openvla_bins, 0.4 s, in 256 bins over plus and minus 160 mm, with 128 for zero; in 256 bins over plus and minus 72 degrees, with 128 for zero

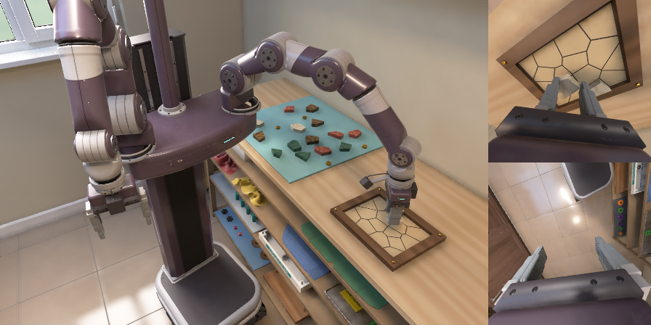R -277 144 778, 3 79 61, 92 -26 29, 94. L 432 151 973, 13 80 59, 19 -61 77, 39. Base. Camera 1645, -2 -80 -60

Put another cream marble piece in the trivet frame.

128 128 128 128 128 128 255 127 140 125 128 128 128 96 128 128 128
